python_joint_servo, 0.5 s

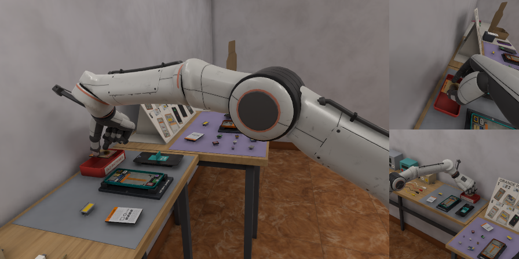R joints -10 57 40 -55 65 80, 954 56 68, 39 17 -91, 42 -91 1, 13, tips 22 44 176, 22 94 178, 9 64 88, -14 61 79, -31 60 72. Torso joints 357. Camera 199 419 409, 63 -69 -35, -75 -66 -5
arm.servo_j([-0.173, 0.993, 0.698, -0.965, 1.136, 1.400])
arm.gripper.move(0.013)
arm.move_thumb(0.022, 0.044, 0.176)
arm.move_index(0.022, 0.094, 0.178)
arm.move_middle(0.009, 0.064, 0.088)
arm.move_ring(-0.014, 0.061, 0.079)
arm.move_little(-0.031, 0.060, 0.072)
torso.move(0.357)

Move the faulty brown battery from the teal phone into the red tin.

arm.servo_j([-0.176, 1.005, 0.701, -0.969, 1.125, 1.417])
arm.gripper.move(0.000)
arm.move_thumb(0.023, 0.053, 0.174)
arm.move_index(0.023, 0.084, 0.176)
arm.move_ring(-0.015, 0.062, 0.078)
